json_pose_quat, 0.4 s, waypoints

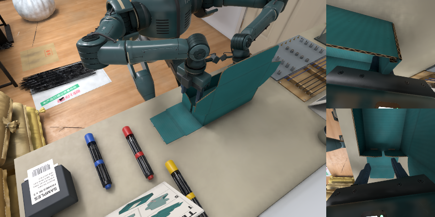R 449 -126 118, 1 1 -100, 97 25 1, 59. L 461 151 21, 37 2 -93, -1 100 2, 10. Base. Camera 819 -449 666, -53 29 -80, 50 87 -1
{"right": {"position": [0.449, -0.126, 0.118], "rotation": [0.001, 0.611, 0.792, 0.004], "gripper": 0.059}, "left": {"position": [0.461, 0.151, 0.021], "rotation": [0.186, -0.005, 0.982, 0.011], "gripper": 0.010}, "base": [0.000, 0.000, 0.000]}

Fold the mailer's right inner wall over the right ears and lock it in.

{"right": {"position": [0.452, -0.164, 0.117], "rotation": [-0.004, 0.490, 0.872, 0.012]}, "left": {"position": [0.463, 0.155, 0.007], "rotation": [0.191, 0.000, 0.981, 0.018], "gripper": 0.008}}
